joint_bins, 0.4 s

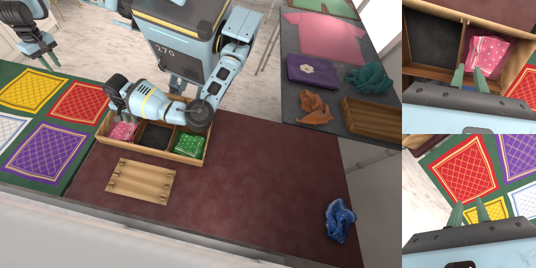R joints 145 81 -116 116 97 -93 -56, 398 -430 223, 1 1 -100, 100 -1 1, 29. L joints 96 4 -85 94 74 -95 -78, 413 -58 97, 0 0 -100, 24 -97 0, 23. Torso joints 444. Base. Camera 721 375 793, -49 -16 -86, -44 90 9

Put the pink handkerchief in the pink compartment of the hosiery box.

128 128 128 128 128 128 128 66 129 128 129 129 129 127 128 60 128 128 128 128
